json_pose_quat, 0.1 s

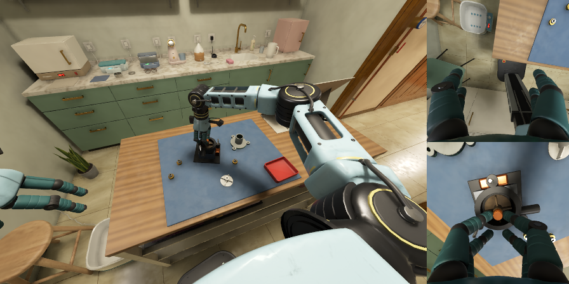R 561 -219 106, 0 0 -100, -75 66 0, 14, tips 19 -15 131, 19 15 131, -19 16 131, -19 -16 131. L 352 213 296, 0 0 -100, 0 -100 0, 112, tips 19 66 131, 19 -66 131, -19 -66 131, -19 66 131. Base. Head -28 47. Camera 125 -38 585, 60 -33 -73, -47 -88 0
{"right": {"position": [0.561, -0.219, 0.106], "rotation": [0.001, -0.412, 0.911, -0.002], "gripper": 0.014, "thumb": [0.019, -0.015, 0.131], "index": [0.019, 0.015, 0.131], "middle": [-0.019, 0.016, 0.131], "ring": [-0.019, -0.016, 0.131]}, "left": {"position": [0.352, 0.213, 0.296], "rotation": [0.000, 1.000, 0.000, -0.001], "gripper": 0.112, "thumb": [0.019, 0.066, 0.131], "index": [0.019, -0.066, 0.131], "middle": [-0.019, -0.066, 0.131], "ring": [-0.019, 0.066, 0.131]}, "base": [0.000, 0.000, 0.000], "head": [-0.494, 0.812]}

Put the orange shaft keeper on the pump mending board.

{"right": {"gripper": 0.010, "thumb": [0.018, -0.015, 0.131], "index": [0.019, 0.016, 0.131], "middle": [-0.019, 0.013, 0.131], "ring": [-0.019, -0.013, 0.131]}, "head": [-0.491, 0.812]}
